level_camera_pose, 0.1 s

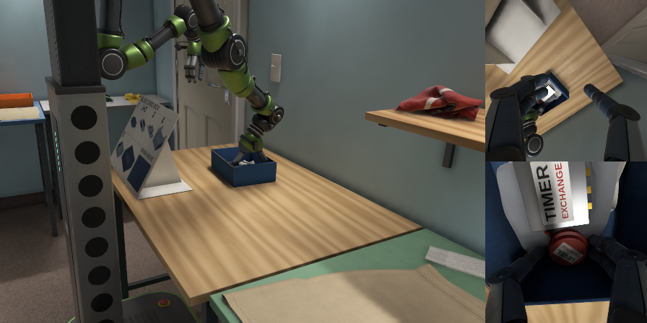R 40 509 1390, 0 100 0, 91 0 40, 66, tips 0 -42 145, 12 41 147, -12 41 146. L -178 200 1633, 0 100 0, 33 0 94, 54, tips 0 36 146, 12 -35 147, -12 -35 146. Base. Camera 537, 1 32 95, 100 -3 0
R510627598500600500591500540066t500500500i500500500m500500500 L456550658500600500533500594054t500500500i500500500m500500500 B500500500

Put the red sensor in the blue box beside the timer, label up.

R510626598500600500591500540068t500499500i500501500m500501500 L455550658500600500533500594055
